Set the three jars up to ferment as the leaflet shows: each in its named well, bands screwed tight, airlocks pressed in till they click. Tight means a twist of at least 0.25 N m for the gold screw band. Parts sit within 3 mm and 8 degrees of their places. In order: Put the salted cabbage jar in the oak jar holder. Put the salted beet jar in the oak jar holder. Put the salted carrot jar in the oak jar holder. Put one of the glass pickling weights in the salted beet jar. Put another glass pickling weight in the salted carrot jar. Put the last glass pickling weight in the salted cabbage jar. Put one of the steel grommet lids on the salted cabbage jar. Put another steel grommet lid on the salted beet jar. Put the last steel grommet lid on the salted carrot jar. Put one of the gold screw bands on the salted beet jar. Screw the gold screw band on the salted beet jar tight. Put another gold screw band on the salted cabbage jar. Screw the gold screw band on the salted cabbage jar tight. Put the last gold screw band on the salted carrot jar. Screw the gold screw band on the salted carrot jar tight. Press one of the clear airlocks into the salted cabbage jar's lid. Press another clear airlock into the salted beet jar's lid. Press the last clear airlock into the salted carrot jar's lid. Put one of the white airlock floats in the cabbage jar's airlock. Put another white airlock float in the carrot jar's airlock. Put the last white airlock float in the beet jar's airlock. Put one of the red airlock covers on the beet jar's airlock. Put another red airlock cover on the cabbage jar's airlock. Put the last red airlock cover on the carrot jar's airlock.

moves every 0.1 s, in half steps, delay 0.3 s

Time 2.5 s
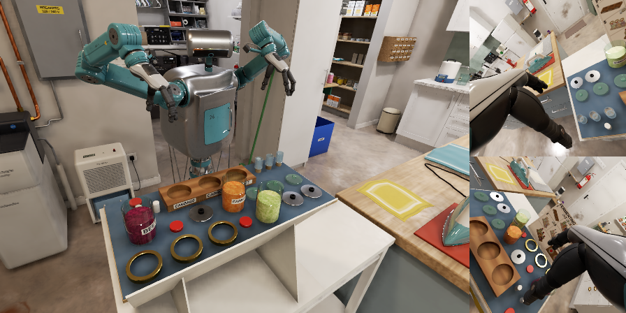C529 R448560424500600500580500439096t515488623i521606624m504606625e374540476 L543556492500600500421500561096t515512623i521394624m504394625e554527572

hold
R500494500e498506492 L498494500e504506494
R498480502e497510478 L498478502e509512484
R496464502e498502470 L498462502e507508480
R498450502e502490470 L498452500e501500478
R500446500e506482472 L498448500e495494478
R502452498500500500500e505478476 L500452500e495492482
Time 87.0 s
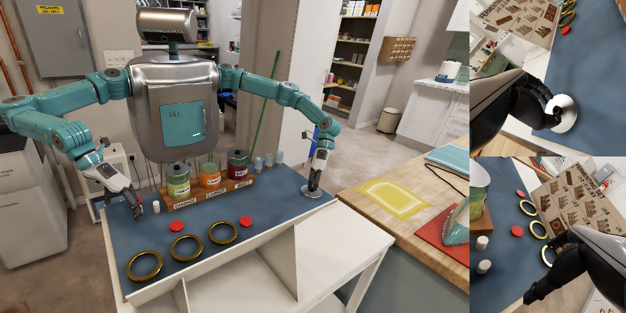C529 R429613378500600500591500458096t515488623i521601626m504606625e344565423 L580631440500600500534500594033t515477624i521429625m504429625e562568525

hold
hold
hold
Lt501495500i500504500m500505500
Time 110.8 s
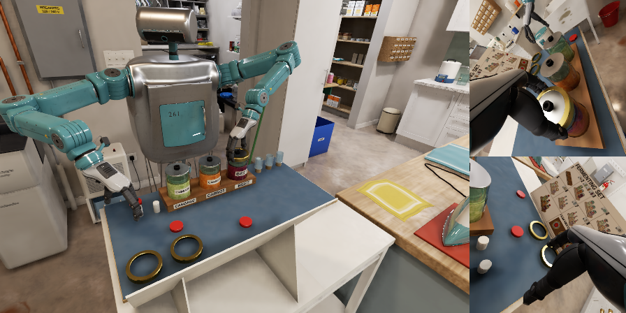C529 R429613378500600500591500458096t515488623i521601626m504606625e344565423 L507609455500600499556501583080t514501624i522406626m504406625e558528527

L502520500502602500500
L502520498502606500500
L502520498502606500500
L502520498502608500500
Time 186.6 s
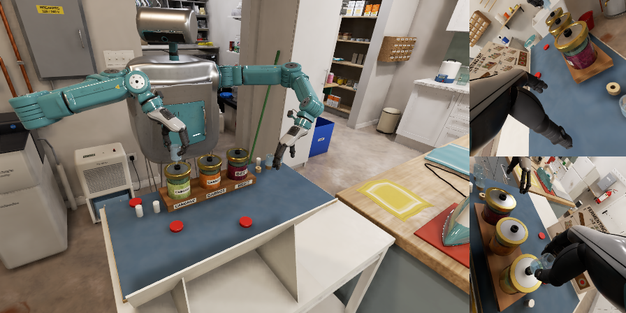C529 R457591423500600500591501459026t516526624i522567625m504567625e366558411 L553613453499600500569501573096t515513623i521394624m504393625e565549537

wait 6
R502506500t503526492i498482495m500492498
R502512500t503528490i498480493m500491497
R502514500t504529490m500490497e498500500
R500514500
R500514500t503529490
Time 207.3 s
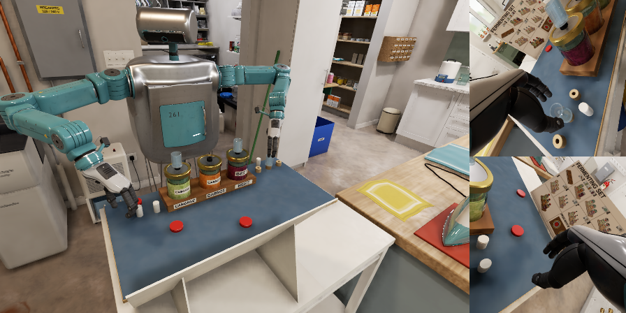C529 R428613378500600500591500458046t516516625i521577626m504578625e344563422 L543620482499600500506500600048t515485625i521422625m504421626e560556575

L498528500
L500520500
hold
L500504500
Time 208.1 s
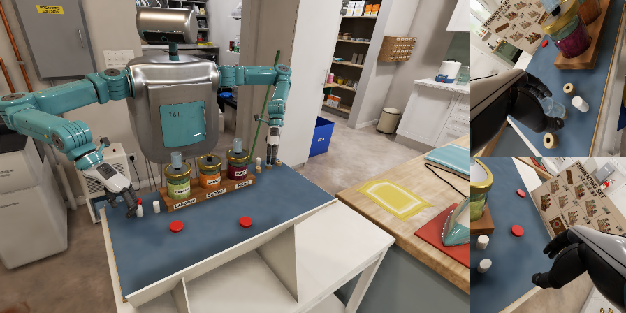C529 R429613378500600500591500458046t516516625i521577626m504578625e344563422 L543628482499600500506500600048t515485625i521422625m504421626e561557573

Lt500487500i500511500m500512500
Lt500487500i500512500m500513500
hold
Lt500496499i500503499m500501499
Lt501488496i500506498m500501498
Lt501481494i499510496m500504497
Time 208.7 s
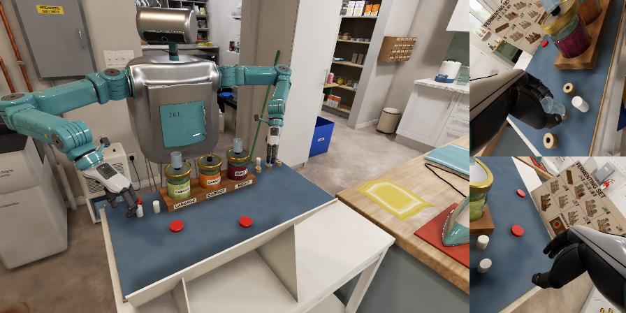C529 R429613378500600500591500458046t516516625i521577626m504578625e344563422 L543628482499600500506500600029t515476625i521431626m504431626e561557573

Lt501483495i499510497
L500494500t501483495i499513497m501507498
L500482500
L500468492
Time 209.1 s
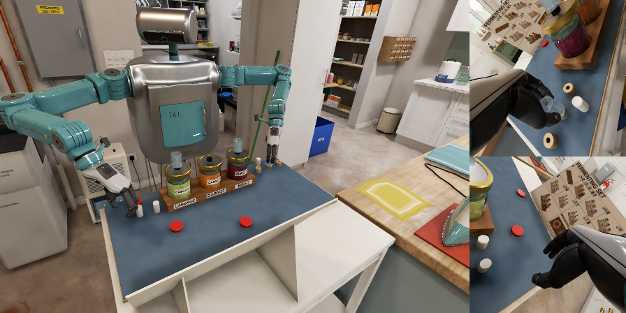C529 R429613378500600500591500458046t516516625i521577626m504578625e344563422 L543628482499600500506500600027t515473624i521432625m504431625e561557573

L501454480
L499448456
L494448430e524466429
L487452411
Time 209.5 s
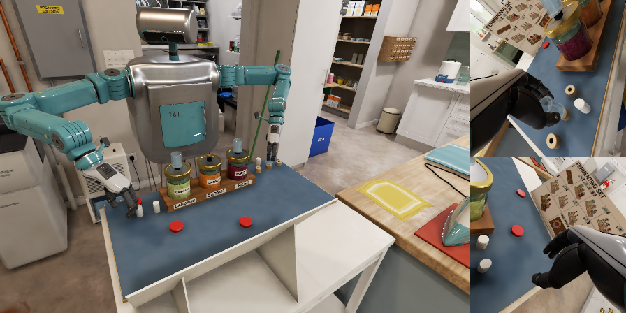C529 R429613378500600500591500458046t516516625i521577626m504578625e344563422 L543624481499600500506500600026t515474624i521433625m504432625e561557574

L481454407
L471458408500502500500
L463458412
L453458417
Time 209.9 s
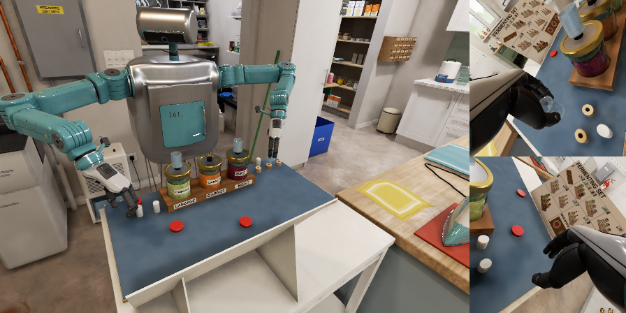C529 R429613378500600500591500458046t516516625i521577626m504578625e344563422 L542613468499600500506500600026t515474624i521433625m504432625e565551560

L442460425e485466409
L432462434e479462415
L423462443
L414464455
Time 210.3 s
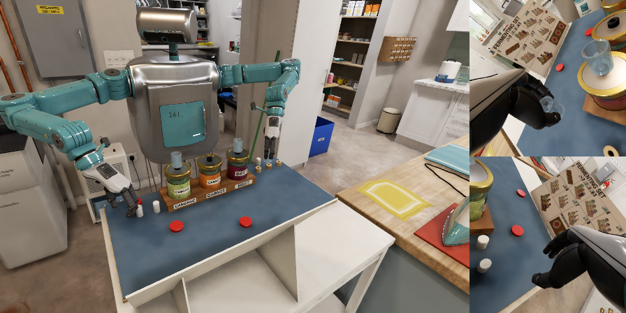C529 R429613378499600500591500458046t516516625i521577626m504578625e344563422 L532603447499600501507500600026t515474624i521433625m504432625e564542534

L408466469
L403472482
L398476492498502500500e463468444
L398480504e459466448
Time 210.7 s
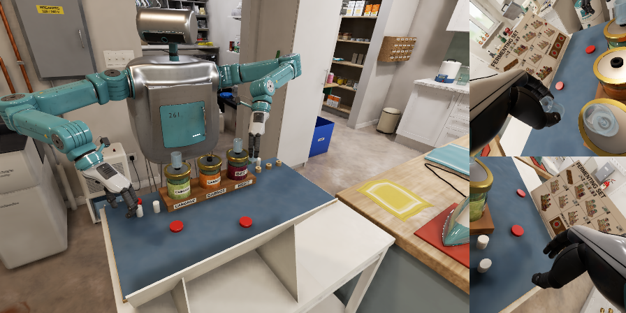C529 R429613378500600500591500458046t516516625i521577626m504578625e344563422 L518596437499600500507500600026t515474624i521433625m504432625e560537522

L399484514
L413492519
L435500518
L461504512
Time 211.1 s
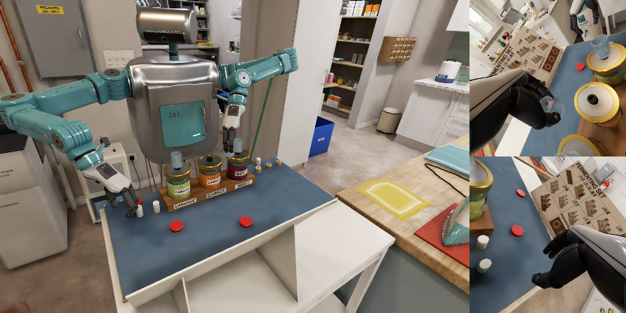C529 R428613378500600500591500458046t516516625i521577626m504578625e344563422 L494590436499600500508500600026t515474624i521433625m504432625e549529507

hold
L498500502
L500500500
L500500500
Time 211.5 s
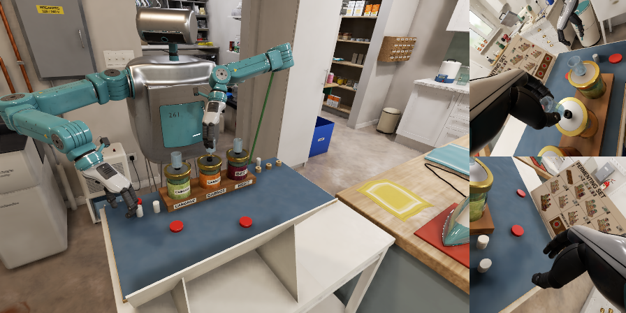C529 R428613378500600500591500458046t516516625i521577626m504578625e344563422 L482590439499600499508501600026t515474624i521433625m504432625e545528502

Lt503479494i500515495m500507498
L498506498t504473491i499519494m500509497
L496512498t504472490i499519493m500510497
L496516498t503471490i499520493
L498520500
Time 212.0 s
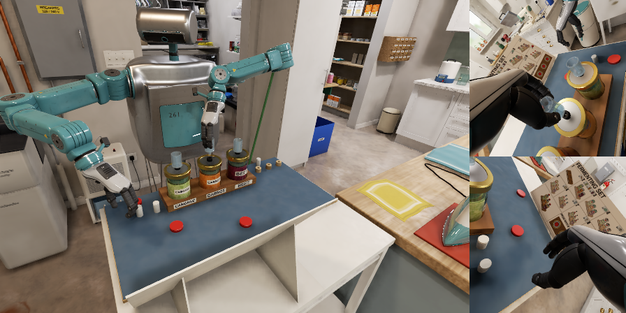C529 R429613378500600500591500458046t516516625i521577626m504578625e344563422 L482590439499600499508501600026t515474624i521433625m504432625e545528502

L500520500
L500520500
L500522500
L500520498
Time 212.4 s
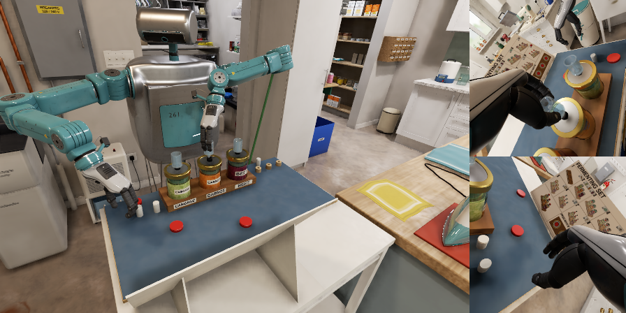C529 R428613378500600500591500458046t516516625i521577626m504578625e344563422 L481594438499600500508500600025t516473624i522433625m504433625e545529501

L500516500e498504496
L500518500e496500496
L498522500e498508494
L500524498
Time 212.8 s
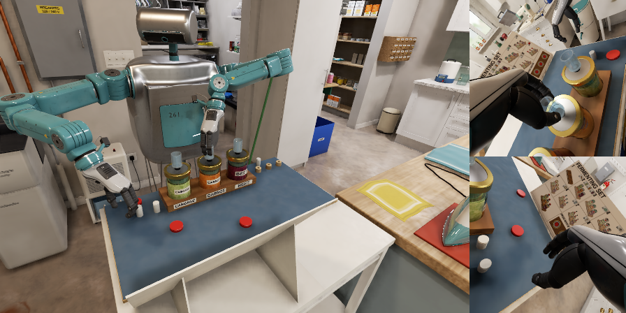C529 R429613378500600500591500458046t516516625i521577626m504578625e344563422 L481597438499600499508501600025t515474624i522434625m504433625e545532500

hold
hold
hold
L500508500
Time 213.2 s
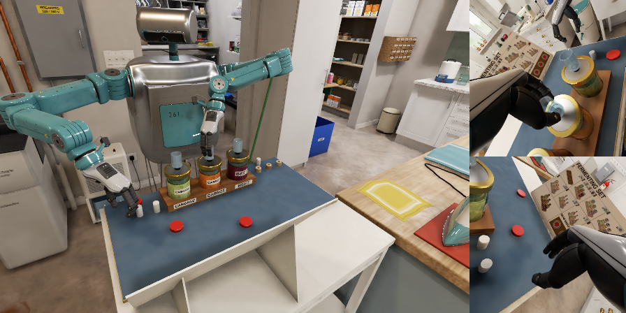C529 R429613378500600500591500458046t516516625i521577626m504578625e344563422 L481598438499600498508502600025t515474624i522435625m504434624e545532499

L500498500t503470489i498517494m501509497
L500496500
L500494500
hold
hold
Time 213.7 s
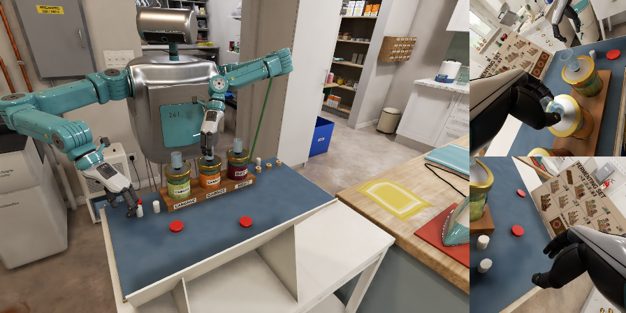C529 R429613378500600500591500458046t516516625i521577626m504578625e344563422 L481598438499600499508501600025t515474624i522435625m504434625e545531500

hold
Rt499497500i499504501m500495498
Rt500488501i498514501m500480487
Rt500478500i496521500m501472472
Rt500476498i495521498m502473458
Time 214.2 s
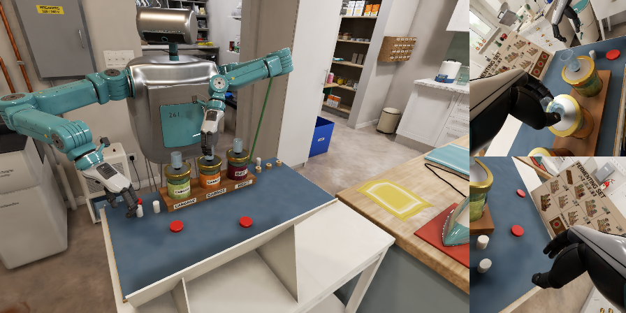C529 R429613378500600500591500458046t516516625i521577626m504577625e344563422 L481598438499600500508501600025t515474624i521434625m504433625e545531500

Rt500482497i496515497m502486464
hold
Rm500499492
Rm500500497
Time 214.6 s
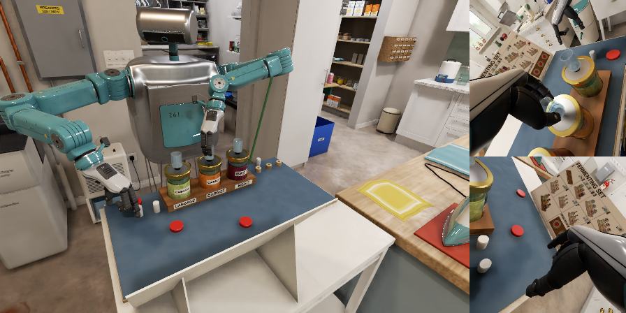C529 R429613378500600500591500458067t515492624i516603625m506544583e344563422 L481597438499600499508501600025t515474624i521434625m504433625e545531500

hold
Rm500500499
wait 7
R499504516500498500500t500511502i500495502 Lt501484496i500509498m500505499
R498510534500496500500t500517502i500489502 L500494500t500501500i500501500m500501500
R499522554500496500500t500516501i500489501 Li500499500m500499500
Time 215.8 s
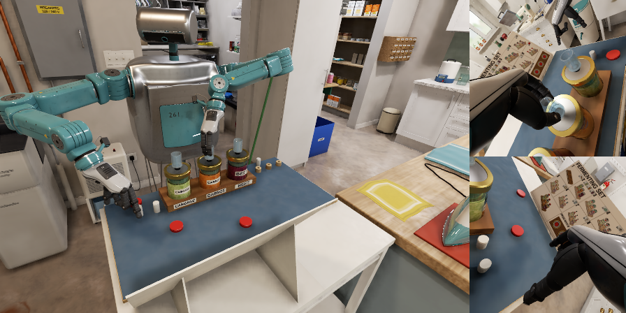C529 R429613378500600500591500458072t515488623i515605624m506544574e344563422 L481597438499600499508501600025t515474624i521434625m504433625e545531500

R498534568502496500500t500512500i500488500 L500492500t500501500i500499500m500498500
R498542574502496500500t500510500i500490500 L500484500t500500499i500498500m500497500
R498544570500496500500t500513500i500489500 L500476500t500501500i500497500m500497500
R499536554500496500500t500514500i500489500 L500462500t500508500i500491500m500492500
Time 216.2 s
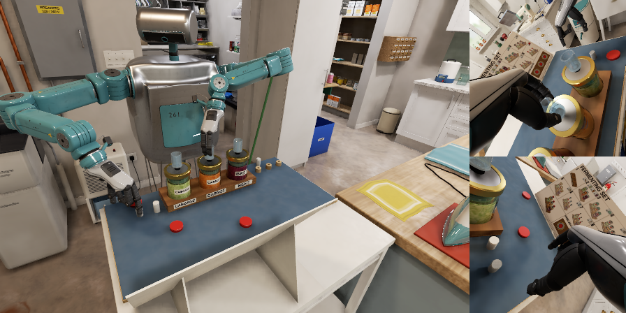C529 R428616386499600500592500460050t515504625i515594626m506544574e340564425 L481597438499600499508501600030t515477625i521433625m504432625e545531500

R498528536i500489500 L506452502502504500500t501509500
R499516516t500502500i500490500 L532454508500516500500t501506500
R500506506500498498500t500501500i500495500 L563466514500528500500t500501500e546504567
Rt500501499i500496499 L589486519500532500500i500499500e555522579
